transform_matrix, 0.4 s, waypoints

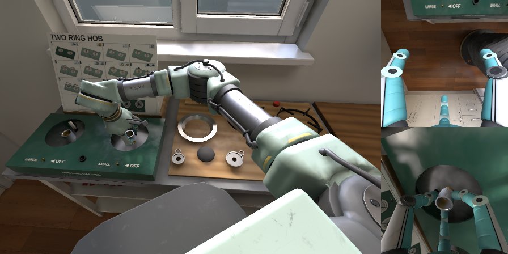R 550 8 65, 21 -13 -97, -37 91 -20, 33, tips 0 -23 146, 21 12 146, -23 13 146. L 419 370 286, 0 0 -100, 0 -100 0, 142, tips 0 82 147, 71 -41 147, -71 -41 147. Base. Head -25 49. Camera 97 -31 559, 59 -28 -75, -43 -90 0
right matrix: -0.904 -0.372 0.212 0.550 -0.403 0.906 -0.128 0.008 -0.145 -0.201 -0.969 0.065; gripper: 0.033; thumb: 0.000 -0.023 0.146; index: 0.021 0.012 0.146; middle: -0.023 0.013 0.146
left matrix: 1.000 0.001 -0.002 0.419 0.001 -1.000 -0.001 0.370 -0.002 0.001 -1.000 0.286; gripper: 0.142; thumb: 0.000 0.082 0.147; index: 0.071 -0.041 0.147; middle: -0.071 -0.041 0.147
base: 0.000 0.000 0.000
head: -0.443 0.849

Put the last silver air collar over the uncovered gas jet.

right matrix: -0.903 -0.370 0.220 0.550 -0.404 0.905 -0.134 0.008 -0.149 -0.209 -0.966 0.049; gripper: 0.018; thumb: 0.000 -0.017 0.144; index: 0.011 0.009 0.142; middle: -0.012 0.008 0.142
left matrix: 1.000 0.001 -0.001 0.419 0.001 -1.000 0.000 0.370 -0.001 0.000 -1.000 0.286
base: 0.000 -0.001 0.000
